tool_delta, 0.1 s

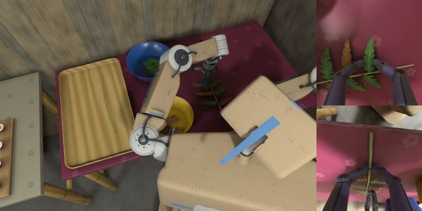R 260 932 458, -14 91 39, -95 0 -33, 0, tips 0 -7 146, 0 9 146. L 187 928 628, 0 100 -2, -2 2 100, 19, tips 0 17 146, 0 -19 147. Base. Camera 949, -5 88 48, 100 6 0

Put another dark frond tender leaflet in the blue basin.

R500500500t500507497i500490496 L500500499500500500485t500492497i500511496 B500500500
